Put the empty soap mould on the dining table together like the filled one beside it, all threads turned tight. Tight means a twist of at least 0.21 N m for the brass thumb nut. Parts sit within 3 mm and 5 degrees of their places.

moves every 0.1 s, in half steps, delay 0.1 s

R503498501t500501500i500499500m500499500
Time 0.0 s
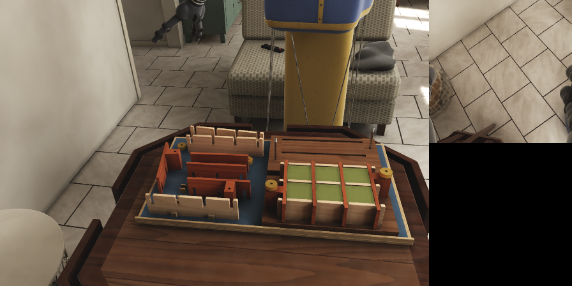C534 R454622610449579535575521563152t500408677i515590678m485590678e440478630

R506500492t500509500i500491500m500491500e505496494
R509502476499498496500t500512500i500488500m500488500e517490488
R515508453500494492500t500511499i500489499m500489499e514496483
R518514431500490487500t500508499i500490499m500490499e504512478
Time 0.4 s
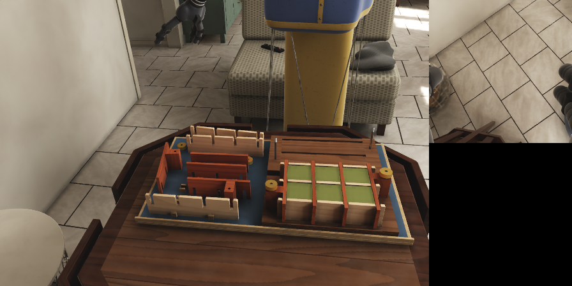C534 R455623606450580534575519564138t500419677i515579679m485579679e442477628

R522520416499488484500t500506500i500489500m500489500e495522478
R523520407498486480500t500506500i500488500m500488500e494524481
R525522404497484478500t500506500i500488500m500488500e492524481
R524522402497482476500t500507500i500488500m500488500e490528482
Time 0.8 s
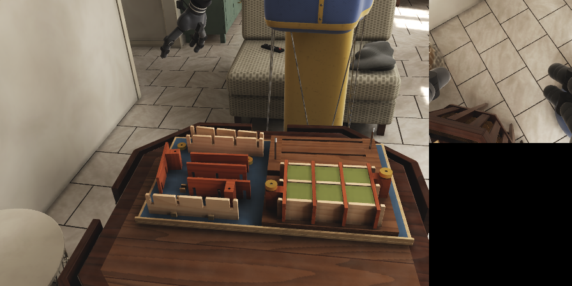C534 R459627590457585531571511569119t500426677i515568678m485568678e444480622

R526522402497482476500t500508500i500488500m500488500e476544484
R526522402494480475500t500509500i500488500m500488500
R524522402492480475500t500509500i500488500m500488500
R524522402492480475500t500509500i500488500m500488500
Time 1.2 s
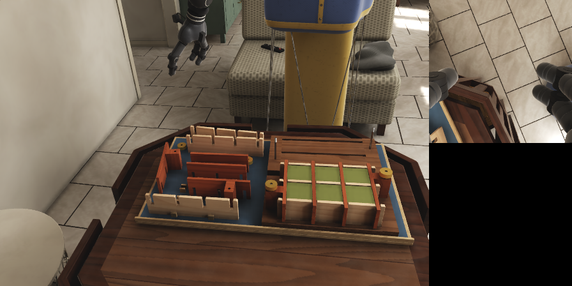C534 R464634566471593524561499579092t500437677i515551678m485551678e441487618

R526522402493480477500t500509500i500488500m500488500
R525522404491480478500t500510500i500488500m500488500e483550478
R526522402489480478500t500510500i500488500m500488500e469572482
R524524402489480478500t500512500i500488500m500488500e471578480
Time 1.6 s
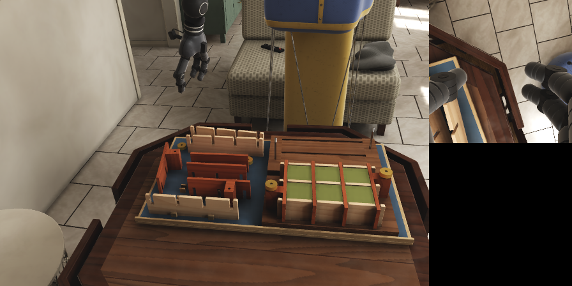C534 R469639545484597517548493587066t500449677i515537678m485537678e440495612

R524526402490480480500t500512500i500488500m500488500e489564470
R525526404490482482500t500512500i500489500m500489500e492568467
R525526411491484484500t500512500i500495500m500495500e492574467
R520528425492488488500t500512500i500496500m500496500
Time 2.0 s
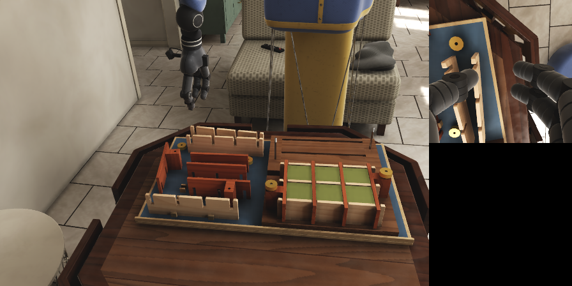C534 R475645523497599510535492593037t500463677i515523678m485523678e437509605

R514522445493492492500t500513500
R511518469494494495500t500503499i500496499m500496499
R505510490t500509496i500491497m500491497
R502502499t500503500i500499500m500499500
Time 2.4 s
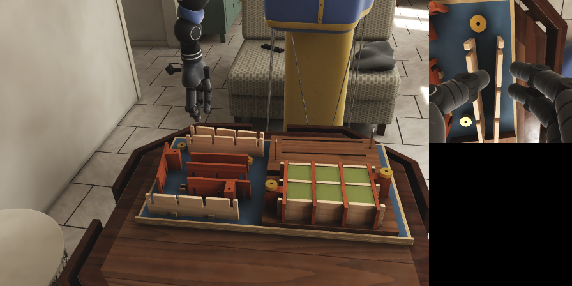C534 R477650513501600507529493595022t500474676i515519678m485519678e438517600

Rt500508498i500496499m500496499
Rt500511497i500494498m500494498
Rt500499501i500502501m500502501
Ri500506502m500506502
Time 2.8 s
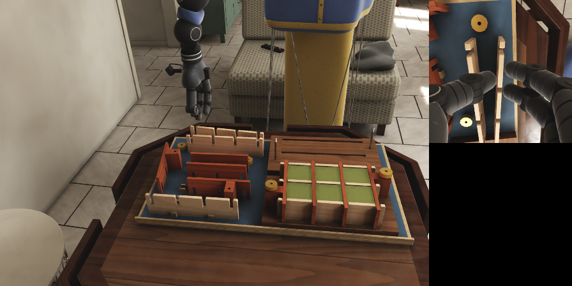C534 R477651513502600506529494596009t500483674i515514676m485514676e438518600

hold
R505494503
hold
hold
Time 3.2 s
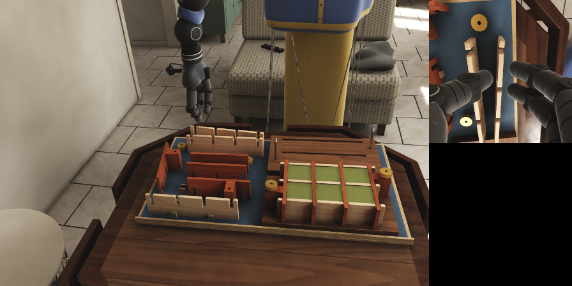C534 R477650513502600506529494596018t500479676i515520678m485520678e438518600

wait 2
R499496504 B500500501
R492496509500502500500 B500500504
R484496515500504500500 B500500508
R479498519500504500500 B500500510
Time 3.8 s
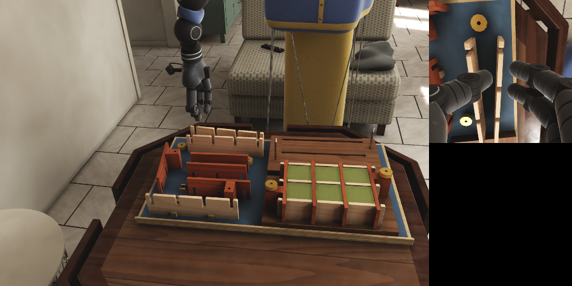C534 R477650513502600506529494595019t500479676i515520678m485520678e438517600

R472498523500504500500 B500500513
R465498528500506500500 B500500515
R461496531500508500500 B500500517
R458496534500508500500 B500500519
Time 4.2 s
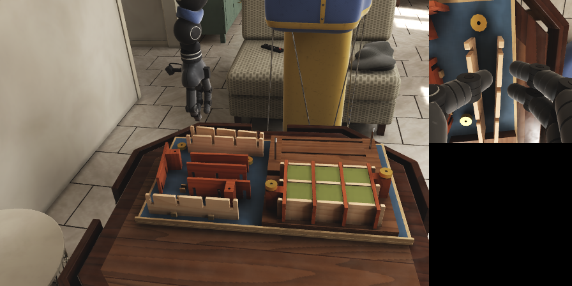C534 R477650513502600506529494595019t500479676i515520678m485520678e436518600

R456498539500508500500e468502539 B500500521
R452498540501510502500e469500541 B500500522
R450496541501510502500e467504542 B500500523
R450496541500508500500e465506542 B500500523
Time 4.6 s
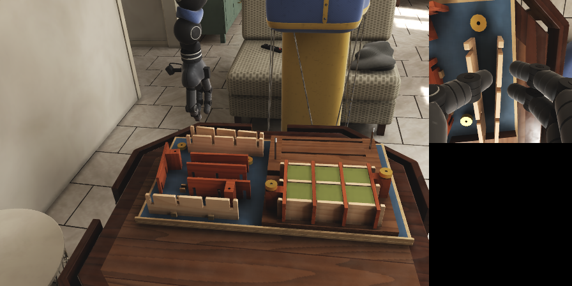C534 R477650513502600506530494595019t500479676i515520678m485520678e433518599

R448498541500508500500 B500500523
R450498541500508500500 B500500523
R452496540500510500500 B500500522
R454496535500508500500 B500500520
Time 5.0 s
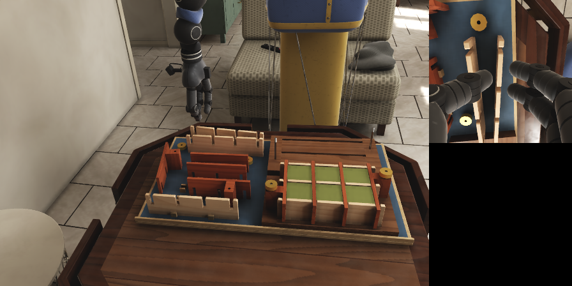C534 R477650513502600505529494596019t500479676i515520678m485520678e431519598

R460496533501508502500 B500500519
R463498530501506502500 B500500518
R468498527502506499500e481502527 B500500515
R474498523502506499500 B500500512
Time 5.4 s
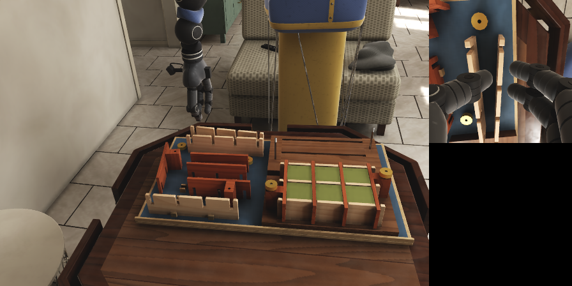C534 R477650513502600505529494596019t500479676i515520678m485520678e429520596

R480496517 B500500510
R487496512 B500500507
R494496508500502500500
R499496504
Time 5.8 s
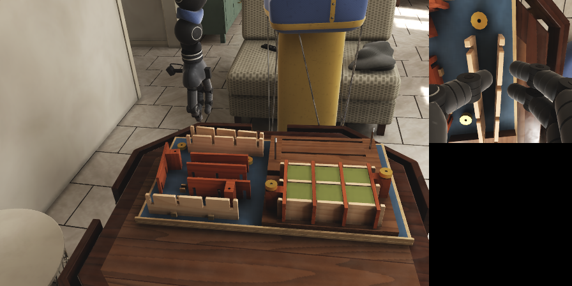C534 R478650513502600506528494596019t500479676i515520678m485520678e429520596

hold
hold
R501510504e493526498
R500526506e487548498
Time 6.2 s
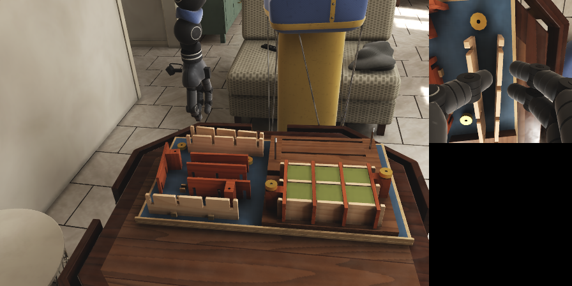C534 R477650513502600506529494595019t500479676i515520678m485520678e428520596

R498538507500498500500e491548492
R499540504
R501536504
R503526503501500502500
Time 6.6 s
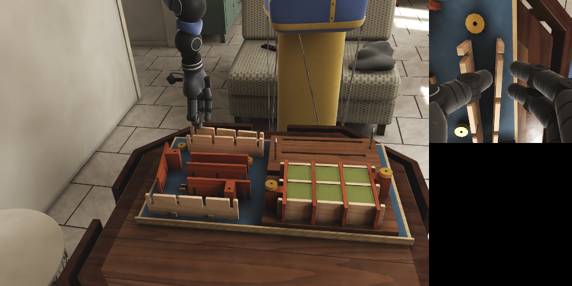C534 R477659514502600506528493596019t500479676i515520678m485520678e427527595

R503520503
R501516502t500503500i500496500m500496500
R501512502t500504500i500495500m500495500
Rt500504500i500495500m500495500
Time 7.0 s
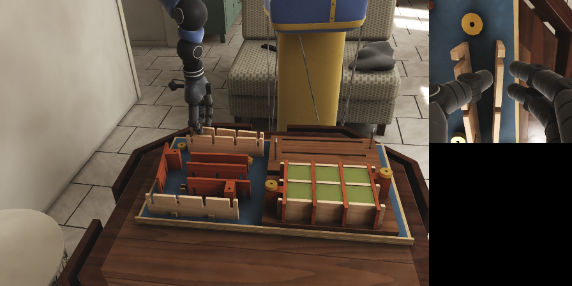C534 R477664514501600507528493596016t500480676i515518678m485518678e427530594

R503500501t500504500i500495500m500495500
Rt500504500i500495500m500495500
Rt500504501i500495500m500495500
Rt500499501i500494500m500498500
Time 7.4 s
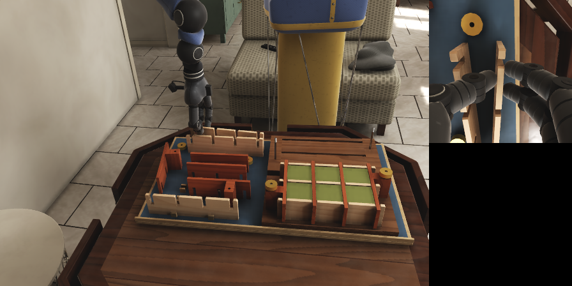C534 R477665514501600507528493596006t500484676i515513678m485513678e427531593

R503494501t500507496i500494497m500494497
R503482501t500517491i500488494m500487494
R504464501t500524487i500484491m500483491
R513438496500498500500m500483492e504470505
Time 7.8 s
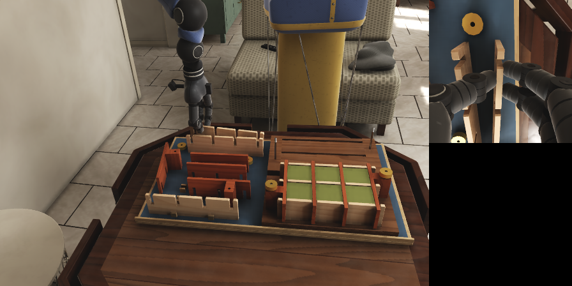C534 R477662514501600507528493596003t500486676i515510678m485511678e427530594

R526416488t500522489i500484493e512460498
R544410474500498500500e526458482
R561418462500496500500e541462462
R577438453e554470445
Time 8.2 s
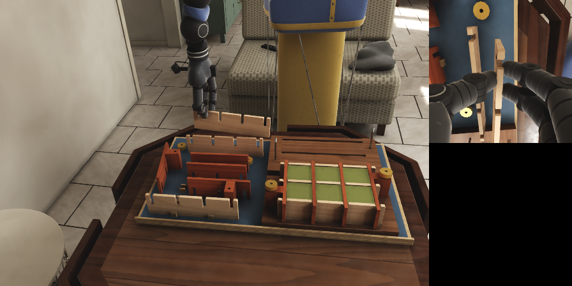C534 R482648511501600506527494596002t500486675i515510677m485511678e430522593

R588454445500496500500e562478437
R592472444500496500500e567488431
R593478444500496500500e570494430
R593482444500496500500e572498434
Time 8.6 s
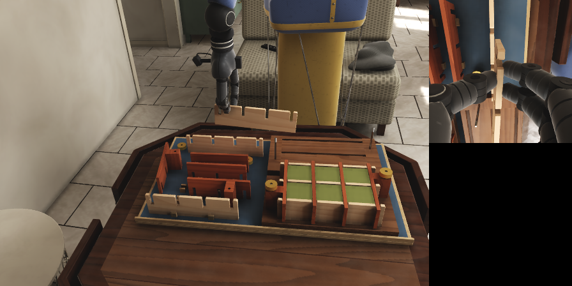C534 R501638498501600507524493597002t500486675i515510677m485511678e443516580

R595480443499496498500e575496437
R595480443499496498500
R595482443497494499500
R593492444
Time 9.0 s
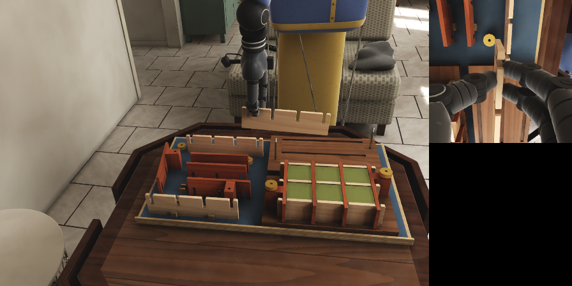C534 R519635487501600508521492597002t500486675i515510677m485511678e459514566

R590504445498496501500
R583530449500496500500e585528442
R572554457e574542448
R548568472497498499500e547548462
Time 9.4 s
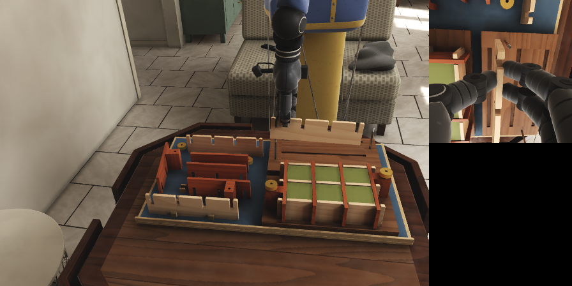C534 R540639473500600508518492598002t500486675i515510677m485511678e478517553

R525572486e523552474
R510554497
R503530501
R501510502
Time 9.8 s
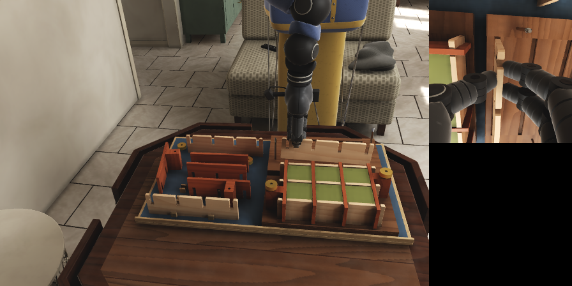C534 R545652470501600508517492598002t500486675i515510677m485511678e485526547

hold
hold
hold
R499508503501502496500
R495518504502502493500
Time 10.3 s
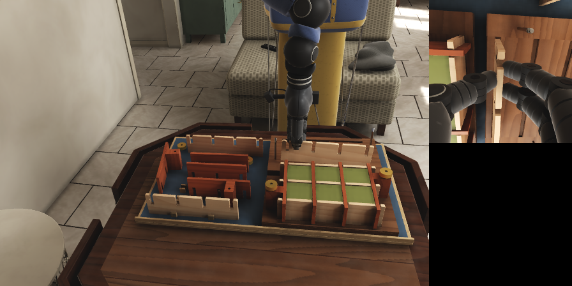C534 R545653470501600507517493598002t500486675i515510677m485511678e485527547

R494520502503502495500
R501514502
R503512503
R503508503
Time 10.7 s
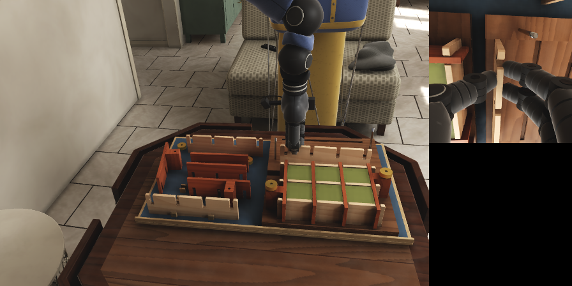C534 R544658470504600509518491598002t500486675i515510677m485511678e483530547

R504502501
R506500500499500498500
R504502501
R501506502499500496500
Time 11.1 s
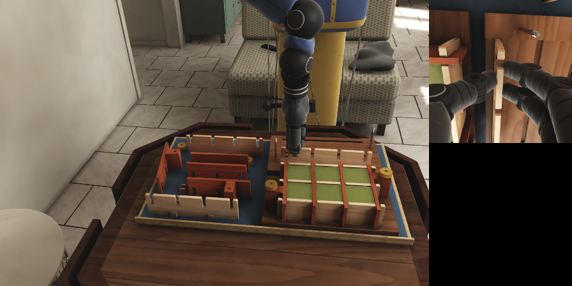C534 R545659470505600508518491598002t500486675i515510677m485511678e483532547

R499504503
R499502503
hold
hold
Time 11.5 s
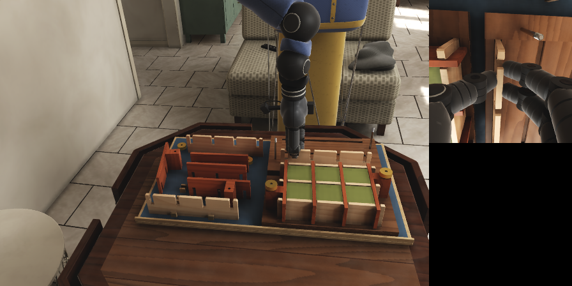C534 R544661470506599508518491598002t500486675i515510677m485511678e481533547

Rt500517492i500488495m500487494
R501494504t500506498i500496499m500495499
Rt500499500i500501500m500501500
Rt500498500i500502500m500502500
Rt500497499i500503499m500503499
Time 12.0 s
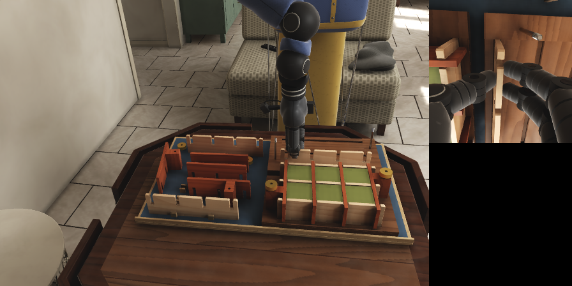C534 R544660470506599508518491598005t500484676i515512678m485512678e481533547

Rt500497499i500503499m500503499
Ri500503500m500503500
Rt500499501i500504501m500504501
R503494501t500499501i500504501
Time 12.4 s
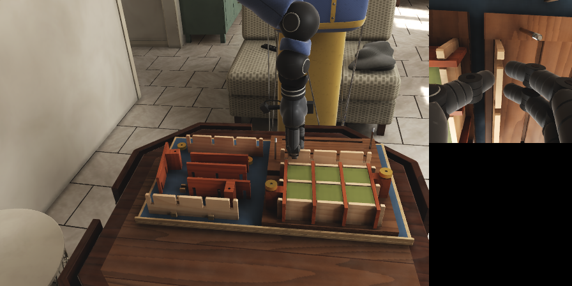C534 R544660470506599508518491598011t500481675i515515677m485515677e481533547

R501482502m500503500
R495466506t500495500i500506500m500505500
R479448515499500496500t500494500i500507500m500507500
R459440523498500492500
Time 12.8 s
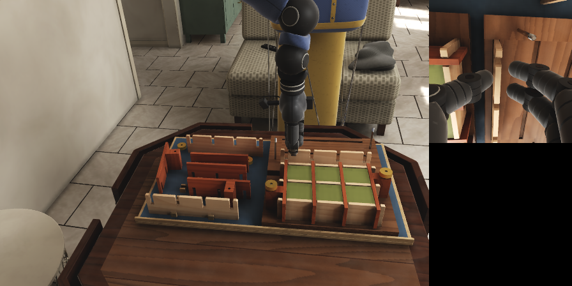C534 R543656471507599508518491598020t500478676i515520678m485520678e480531548

R434456537498500488500e415484551
R418478546498500486500e400498563
R413492550497500484500e392512571
R411498551497500484500e395520574
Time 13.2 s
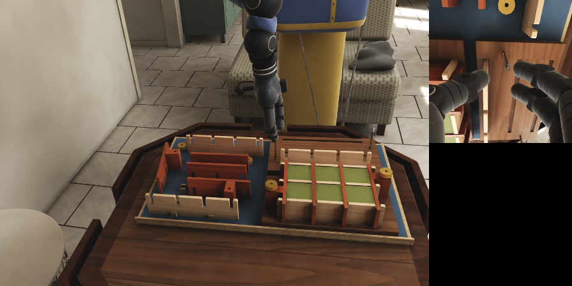C534 R528648479515599505517492598027t500475676i515524678m485525678e462526560

R411500551497502484500e401520579
R411500551497502484500
R411500551496500487500
R415504550496500487500
